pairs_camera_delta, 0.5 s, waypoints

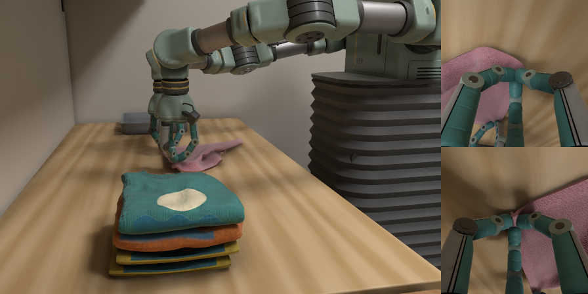R -151 -1 1141, 1 98 17, 85 9 -52, 5, tips 0 -11 143, 9 6 142, -9 5 143. L -100 22 943, -1 94 34, -51 29 -81, 1, tips 0 8 143, 7 -2 143, -9 -3 143. Base. Camera 289, 0 -97 -24

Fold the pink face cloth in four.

R: position x=+3 y=-7 z=-1 rotation rx=-0.5 ry=+0.0 rz=-0.1 grip=+6 thumb thumb_x=+0 thumb_y=+18 thumb_z=-11 index index_x=-23 index_y=-14 index_z=-18 middle middle_x=+23 middle_y=-14 middle_z=-18 | L: position x=+0 y=-5 z=-1 rotation rx=+0.1 ry=-0.1 rz=+0.4 grip=+15 thumb thumb_x=+0 thumb_y=-17 thumb_z=-12 index index_x=-23 index_y=+12 index_z=-19 middle middle_x=+25 middle_y=+13 middle_z=-20 | base forward=+0 left=+0 turn_left=+0.0
